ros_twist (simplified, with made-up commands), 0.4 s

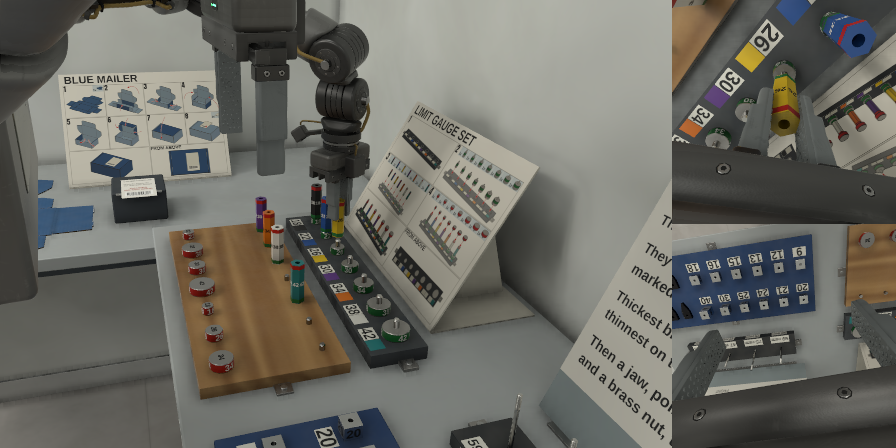R 312 -155 386, 0 0 -100, 0 100 0, 110. L 606 306 90, 0 0 -100, 91 42 0, 20. Base. Camera 172 -652 540, 37 83 -41, 92 -40 3

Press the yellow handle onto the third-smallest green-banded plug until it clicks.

right_twist: {linear: {x: 0.000, y: 0.000, z: 0.000}, angular: {x: 0.00, y: 0.00, z: 0.00}}
right_gripper: {position: 0.110}
left_twist: {linear: {x: 0.000, y: 0.000, z: -0.022}, angular: {x: 0.00, y: 0.00, z: -0.02}}
left_gripper: {position: 0.000}
cmd_vel: {linear: {x: 0.000, y: 0.000}, angular: {z: 0.000}}
